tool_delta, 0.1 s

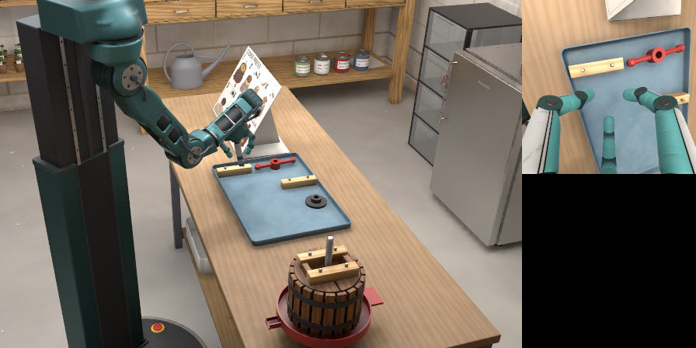R -50 1034 1829, 15 97 21, 93 -6 -37, 50, tips 0 -34 153, 29 17 152, -29 17 152. Base. Camera 1143, 1 52 86, 100 -2 0

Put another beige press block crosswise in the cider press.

R528471521503495489500t500500500i500500500m500500500 B500500500
